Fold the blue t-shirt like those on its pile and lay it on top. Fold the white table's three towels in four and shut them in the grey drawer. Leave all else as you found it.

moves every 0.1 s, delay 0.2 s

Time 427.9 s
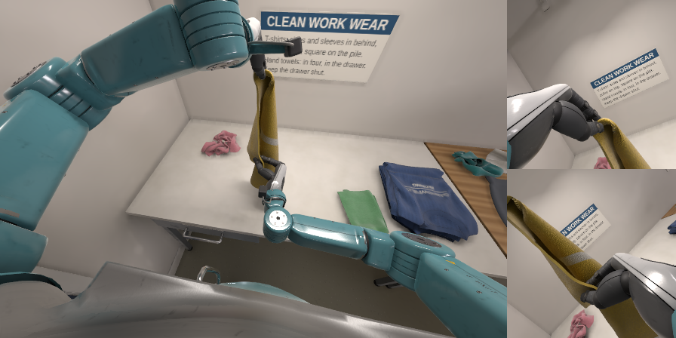C548 R505597347438507578578500562000t515536625i521547625m504549626e582590272 L504534359526582550508550414000t518465625i522450626m505454625e424531318 E510550

hold
hold
hold
hold
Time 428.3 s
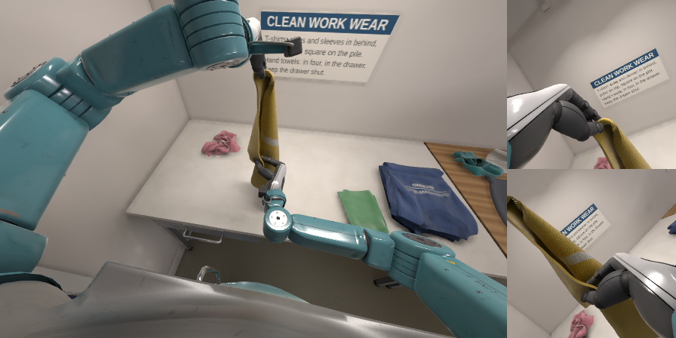C548 R505597347438507578578500562000t515536625i521547625m504549626e582590272 L504534359526582550508550414000t518465625i522450626m505454625e424531318 E510550

hold
hold
hold
hold
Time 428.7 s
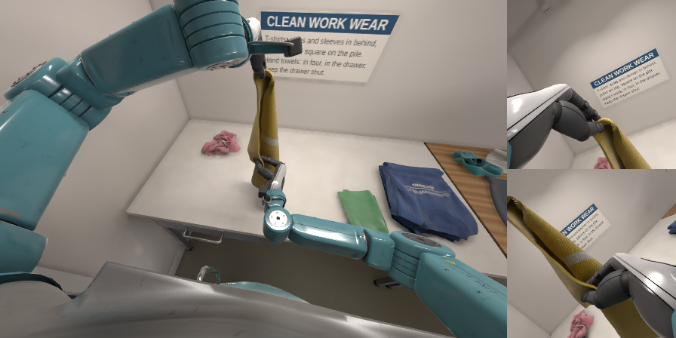C548 R505597347438507578578500562000t515536625i521547625m504549626e582590272 L504534359526582550508550414000t518465625i522450626m505454625e424531318 E510550

hold
hold
hold
hold
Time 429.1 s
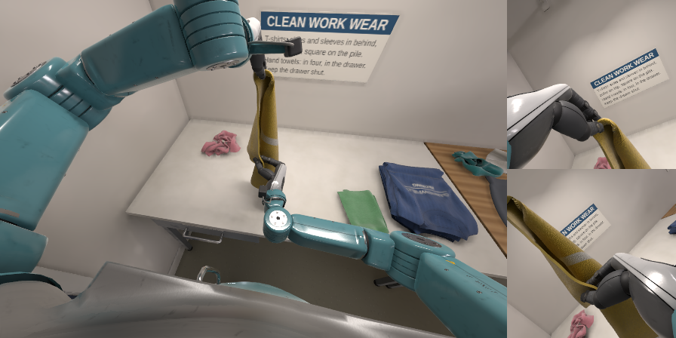C548 R505597347438507578578500562000t515536625i521547625m504549626e582590272 L504534359526582550508550414000t518465625i522450626m505454625e424531318 E510550

hold
hold
hold
hold
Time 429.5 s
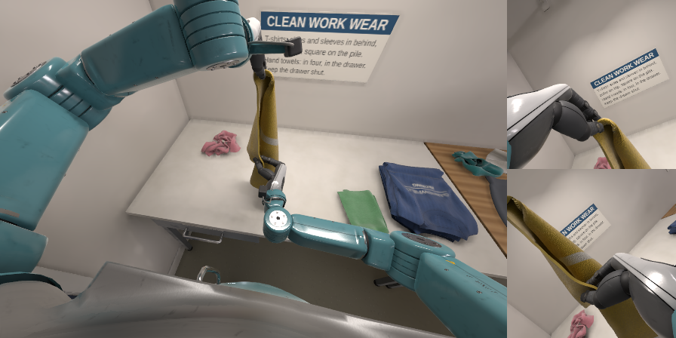C548 R505597347438507578578500562000t515536625i521547625m504549626e582590272 L504534359526582550508550414000t518465625i522450626m505454625e424531318 E510550

hold
hold
hold
hold
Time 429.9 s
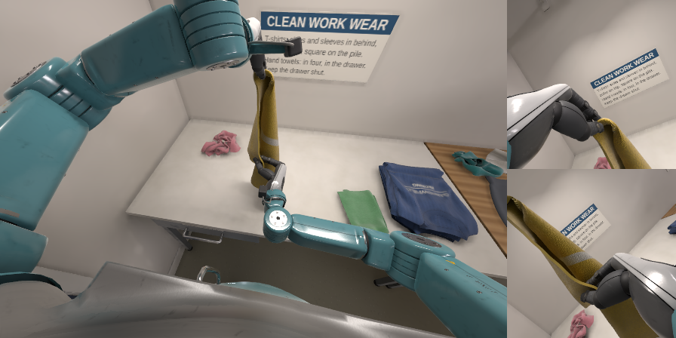C548 R505597347438507578578500562000t515536625i521547625m504549626e582590272 L504534359526582550508550414000t518465625i522450626m505454625e424531318 E510550

hold
hold
hold
hold
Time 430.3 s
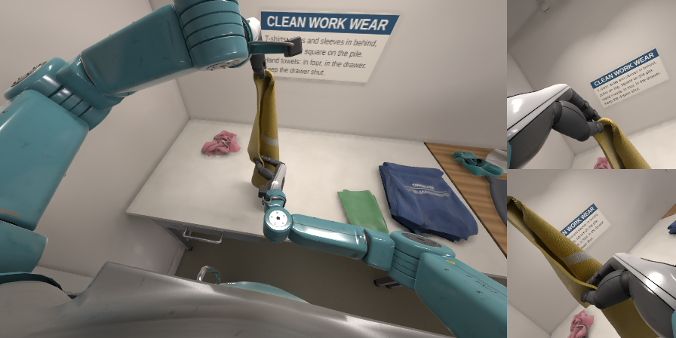C548 R505597347438507578578500562000t515536625i521547625m504549626e582590272 L504534359526582550508550414000t518465625i522450626m505454625e424531318 E510550

hold
hold
hold
hold
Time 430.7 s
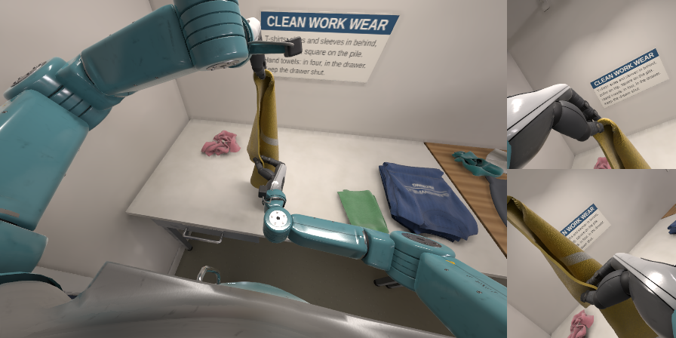C548 R505597347438507578578500562000t515536625i521547625m504549626e582590272 L504534359526582550508550414000t518465625i522450626m505454625e424531318 E510550

hold
hold
Re501493507
Re502488512
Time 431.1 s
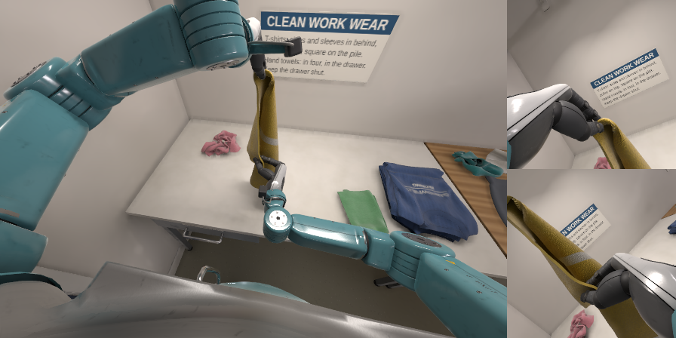C548 R505597347438507578578500562000t515536625i521547625m504549626e582590272 L504534359526582550508550414000t518465625i522450626m505454625e424531318 E510550

R500499500e503487512
R502499499500497500500 L499500500499498499500
R504499497500494500500 L498500500497497499500
R507499495499491500500 L497500500495496498500
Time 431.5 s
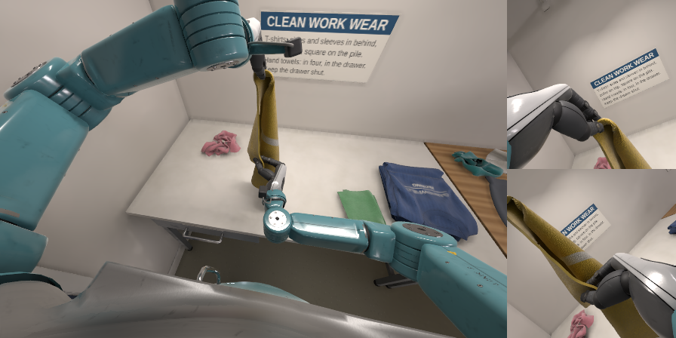C548 R505597347437507578578500563000t515536625i521547625m504549626e582587276 L504534359526582550508550414000t518465625i522450626m505454625e424531318 E510550

R508497494499488500500 L495500500495495498500
R509497494500486500500 L494501500494495498500
R510497495500486500500 L494500500494495498500
R510496495500486500500 L495501500494495498500
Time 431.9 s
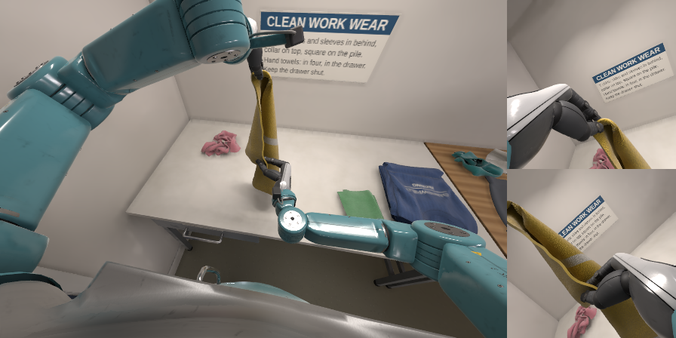C548 R507596344427508568568500573000t515536625i521547625m504549626e591583275 L502535358526585546515544411000t518465624i522450626m505454625e425531318 E510550

R511496496500486500500 L495501500494495498500
R511495497500485499500 L494501500494494498500e500495500
R512495498500486499500 L494501500494494497500e498491499
R512495499499486499500 L494501500494494497500e498492499
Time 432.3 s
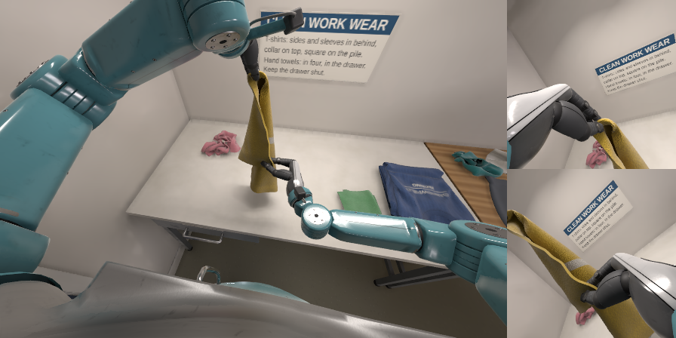C548 R511594342415508551552500586000t515536625i521547625m504548626e602577273 L500535358526588540523535409000t518465624i522450626m505453625e426531318 E510550

R512495499499486499500 L494502500493494498500e499493499
R513494499499486497500 L494503500492494498500e500491499
R514493500499487496500 L495503500492493497500e498487498
R515492501499487496500 L494503500492493497500e495485497
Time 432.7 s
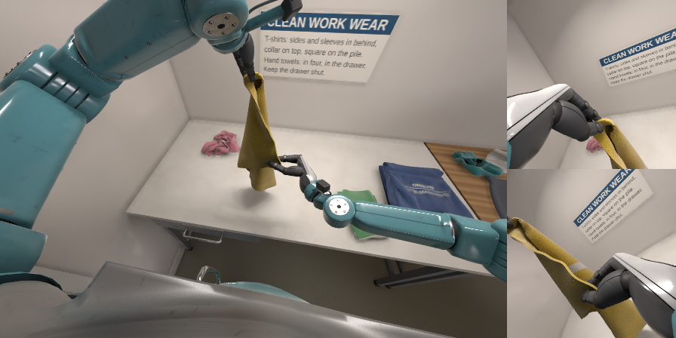C548 R516592340406510533533500594000t515536625i521547625m504548626e612570270 L497536358526591533532525408000t517465624i522450625m505453625e425528318 E510550

R515492500499487496500 L493503500493493497500e496487497
R513492499500488496500 L494503499493494497500e496489497
R510492499500488497500 L495504499493495498500e498491498
R512493500499490496500e497529478 L496504499493495498500e498491498
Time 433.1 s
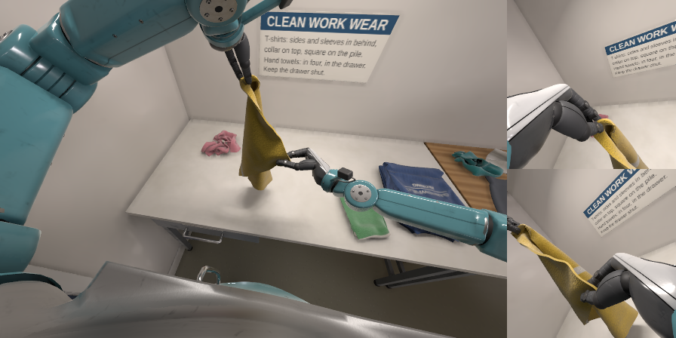C548 R521589340403515516517500599000t515536625i521547625m504548626e618564266 L495537358527593527540514410000t517465624i522450625m505453625e424522317 E510550

R515494500499492493500i497477487e498519484 L495504499493494497500e498490497
R515492500501494491500e504499494 L495505499492493497500e497490497
R514488500503496489500e511479501 L494505499491492497500e498489497
R513488500504498488500e514470504 L494507499491492497500e498490497
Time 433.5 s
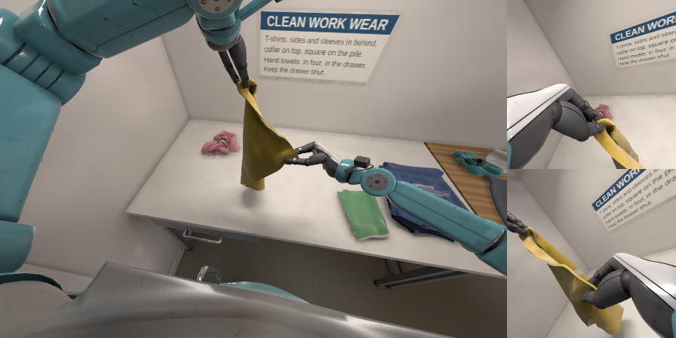C548 R527586339403524501501500600000t515536625i521547625m504548626e618571259 L493539357529594518549502413000t517465624i522451625m505453625e423518316 E510550

R513487499503499487500e513470503 L495507499492492497500e497490497
R513487499503499487500e510474501 L495507499491492496500e498491497
R512487500504499487500 L495507498491492496500e498492497
R511488500503500486500 L496507498491493497500e500494498
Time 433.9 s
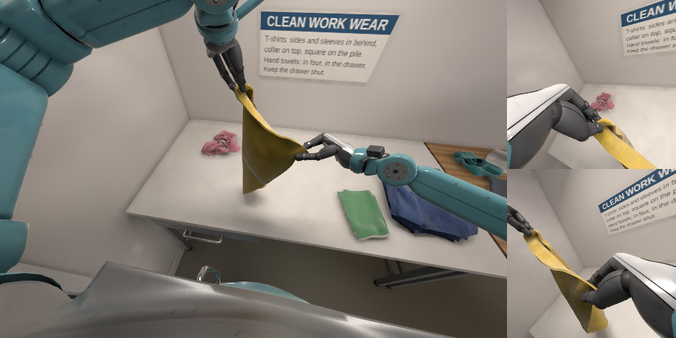C548 R534582339409541500498495600000t515536625i521547625m504548626e623561259 L491543356532594510558489420000t517465624i522451625m505453625e422514314 E510550

R510487500502502486500 L497507498491493497500e500498499
R510487501502504487500 L497508498492493497500
R510487501502504488500 L497508498492493497500
R509486500502505487500 L497508498492493497500
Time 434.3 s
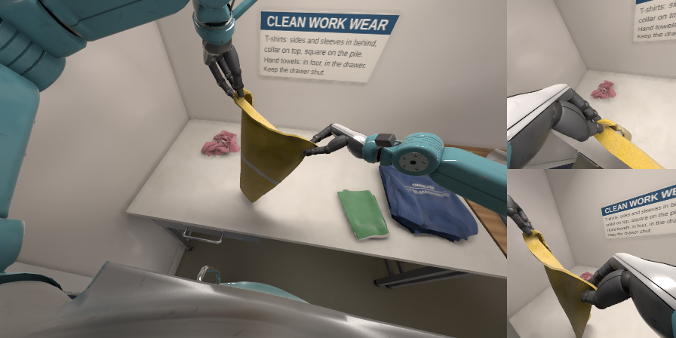C548 R539577339419558503498491600000t515536625i521547625m504548626e626553259 L490545355536593501566475429000t517465624i522451625m505453626e422512313 E510550

R508486500501505487500 L497509498491493497500e500499500
R508487500501505487500 L497509498491493497500e500496499
R507487500501505487500 L498508498492493497500e499498499
R506487500501505488500 L499510497492493497500
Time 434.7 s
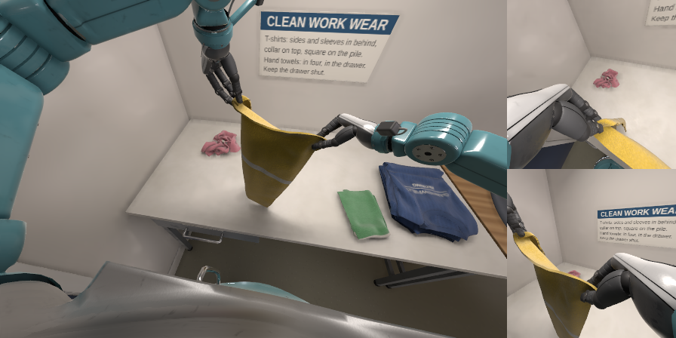C548 R543572340431572511503488599000t515536625i521547625m504548626e627549259 L488549354541591494571464440000t517465624i522451625m505453626e422513314 E510550

R506486500500505488500 L499510497492493497500
R506486499499505487500 L499510498491492497500
R506486499498506487500 L499509497491492497500
R505486499498506487500 L500510496492493497500
